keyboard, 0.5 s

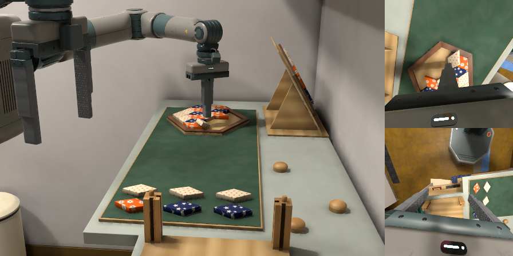R -215 236 724, 0 100 0, 37 0 93, 128. L 46 438 1432, -1 100 0, -92 0 -40, 0. Base. Camera 500, 0 32 95, 100 0 0

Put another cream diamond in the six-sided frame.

L> r9 s1 k2 e4 j1 z52
